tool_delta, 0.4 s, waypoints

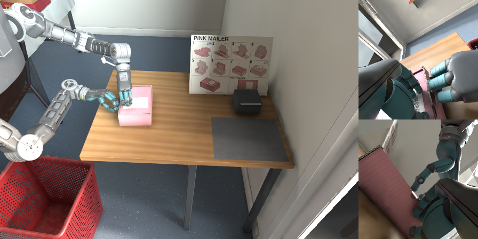R -289 818 910, 63 69 -36, 76 -65 8, 16, tips 15 32 124, 21 62 125, 4 62 125, -13 63 122. L -242 779 927, 0 100 -1, -22 1 97, 35, tips 15 -22 124, 21 -73 125, 4 -72 125, -13 -72 122. Base. Camera 861, 2 70 72, 100 -2 0

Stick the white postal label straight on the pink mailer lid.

R500499500500500500501t500500500i500501500m500500500r500500500 L479496506500501500501t500500500i501501501m500498501r500500500
